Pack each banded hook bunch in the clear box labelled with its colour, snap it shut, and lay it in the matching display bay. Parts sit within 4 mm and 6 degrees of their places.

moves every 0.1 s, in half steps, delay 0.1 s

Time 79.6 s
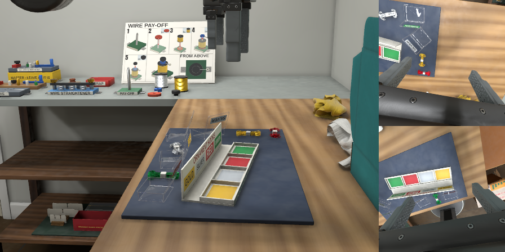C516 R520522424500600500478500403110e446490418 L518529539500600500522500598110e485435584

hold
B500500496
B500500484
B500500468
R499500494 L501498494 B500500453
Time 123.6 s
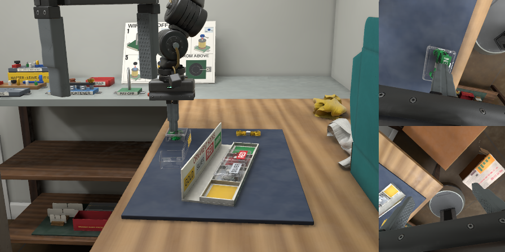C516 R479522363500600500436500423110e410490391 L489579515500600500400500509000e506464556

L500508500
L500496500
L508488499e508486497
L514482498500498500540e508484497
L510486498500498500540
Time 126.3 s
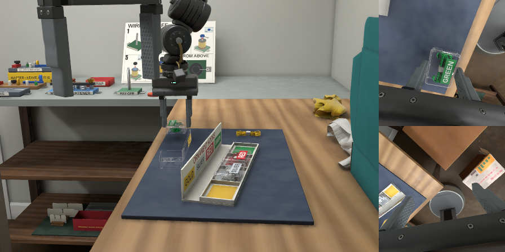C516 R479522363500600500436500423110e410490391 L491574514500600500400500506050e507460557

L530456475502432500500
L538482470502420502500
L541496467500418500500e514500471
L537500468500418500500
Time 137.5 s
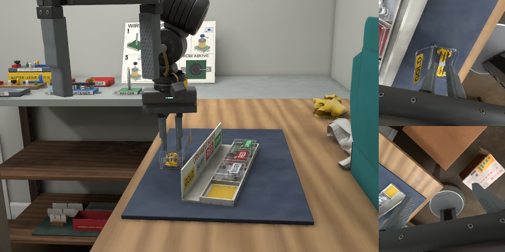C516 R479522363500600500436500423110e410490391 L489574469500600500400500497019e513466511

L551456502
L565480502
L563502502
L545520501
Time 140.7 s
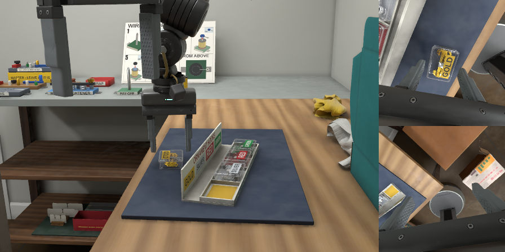C516 R479522363500600500436500423110e410490391 L489577468500600500400500497064e512468510

hold
hold
hold
L500510502
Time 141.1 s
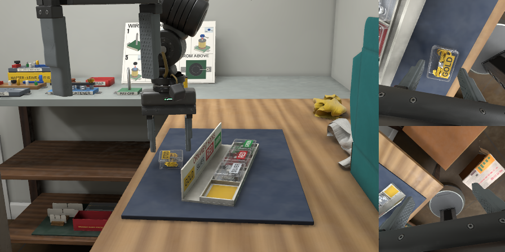C516 R479522363500600500436500423110e410490391 L489577468500600500400500497064e512468510

L500520502
L498524502500502500500
L500522500500502500484
L500514500
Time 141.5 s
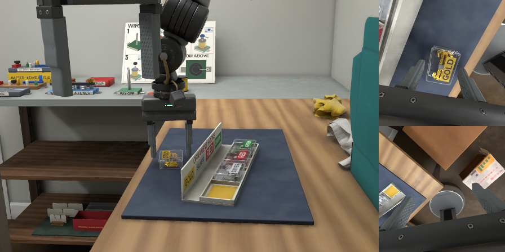C516 R479522363500600500436500423110e410490391 L489580469500600500400500498064e511470510

hold
hold
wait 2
L500498500500500500496
L500484500
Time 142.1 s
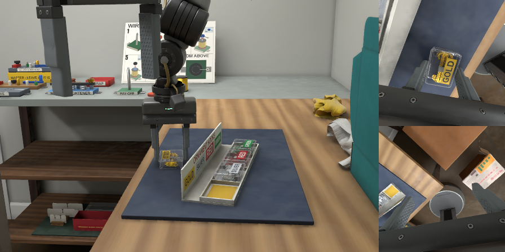C516 R479522363500600500436500423110e410490391 L489582469500600500400500498051e511471510

L500464498500498500500
L503432493500490500500
L506412489500480500500e523446504
L513422478500456500500e517454493
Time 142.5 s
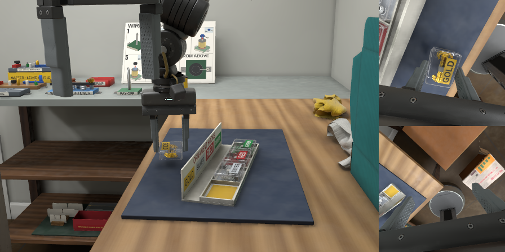C516 R479522363500600500436500423110e410490391 L489574468500600500400500495050e513466511

L519452467500434500500e507476483
L522480460502424502500
L524494458500422500500
L524500460500420500500
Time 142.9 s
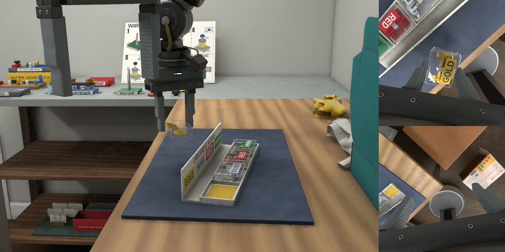C516 R479522363500600500436500423110e410490391 L493563462500600500410500456050e515460509

L524500460500420500500
L524500460500420500500
L524500458500422498500
L524500460500422498500
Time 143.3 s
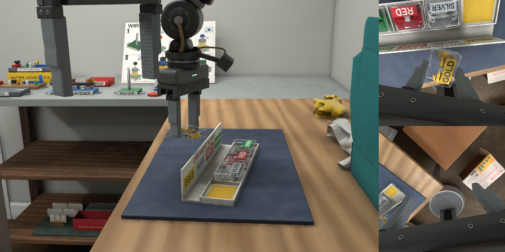C516 R479522363500600500436500423110e410490391 L498563453499600500449500414050e514463504

L524500458500420500500
L522500460500422500500
L522500460500422500500
L524498460500422498500e488506465
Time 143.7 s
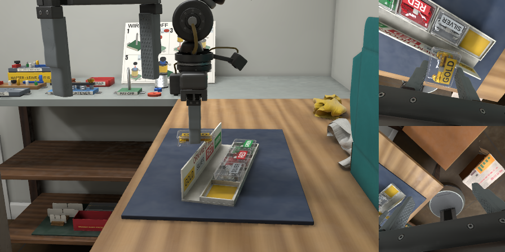C516 R479522363500600500436500423110e410490391 L503563445500600500504500400050e511466498

L524498460500422498500
L524498458500422500500
L524500460500420500500
L524502460500422500500
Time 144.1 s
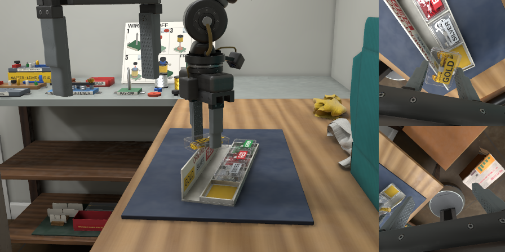C516 R479522363500600500436500423110e410490391 L508563436500600500558500418050e508468491

L522508460500424500500
L519534467500434500500
L514560473500448498500
L508562487500470498500
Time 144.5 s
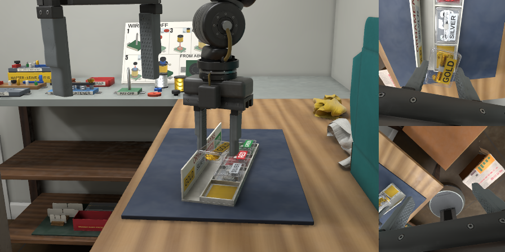C516 R479522363500600500436500423110e410490391 L512566428499600500591501459050e503471482

L503546493
L500524500
hold
L500500500
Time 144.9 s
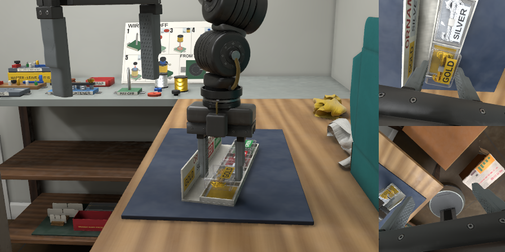C516 R479522363500600500436500423110e410490391 L513576426500600500596500472050e497476477

L500500500500500500500
hold
L500504498
L500512498
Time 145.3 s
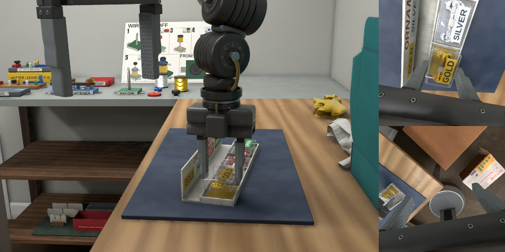C516 R479522363500600500436500423110e410490391 L513576426500600500596500472050e497476477

L500520498
L500524500500498500500
L500518500
L500508500
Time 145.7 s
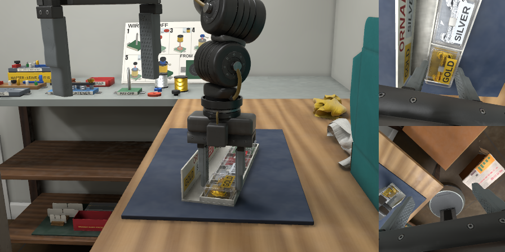C516 R479522363500600500436500423110e410490391 L513580426500600500596500472050e494478474

hold
hold
L500500500500500500510
hold
hold
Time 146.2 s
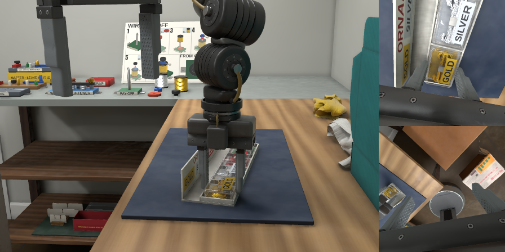C516 R479522363500600500436500423110e410490391 L513581426500600500596500473050e494478473

hold
L500492500
L500476500
L498448502
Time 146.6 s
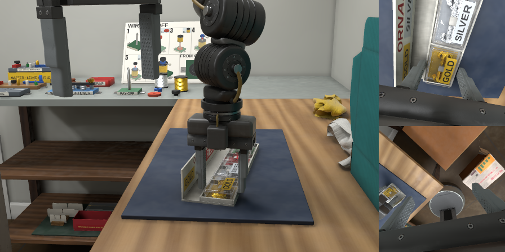C516 R479522363500600500436500423110e410490391 L513580426500600500596500472060e494478474

L496418503
L488402514e553458550
L474404528e552454556
L467424536e544454550
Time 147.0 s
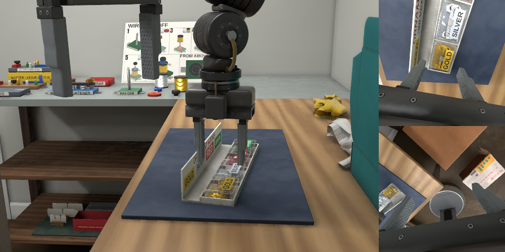C516 R479522363500600500436500423110e410490391 L512565427500600500596500473060e502472482

L471448531e531460531
L479472522e519472517
L491490509
hold
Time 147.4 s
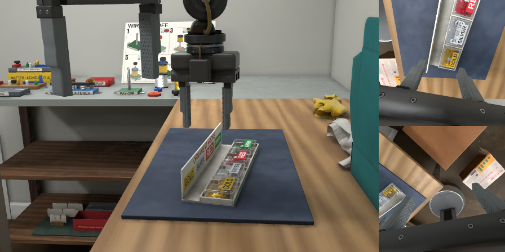C516 R479522363500600500436500423110e410490391 L507554433500600500596500473060e510464490

L500500500
hold
hold
hold
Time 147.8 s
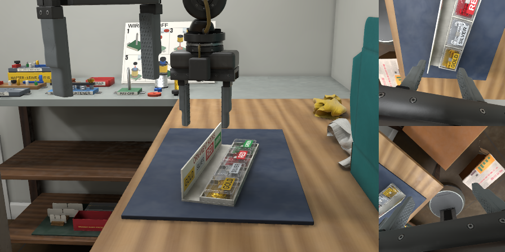C516 R479522363500600500436500423110e410490391 L507553433500600500596500473060e510464490

hold
hold
hold
hold
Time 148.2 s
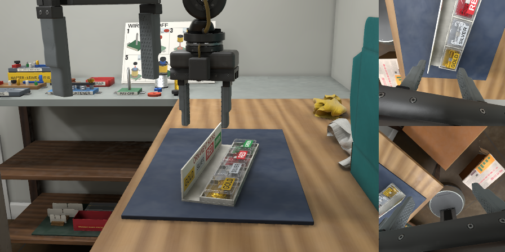C516 R479522363500600500436500423110e410490391 L507553433500600500596500473060e510464490

hold
hold
hold
hold
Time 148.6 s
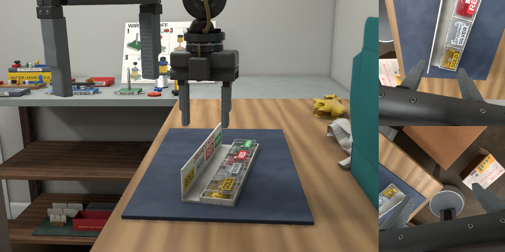C516 R479522363500600500436500423110e410490391 L507553433500600500596500473060e510464490

done
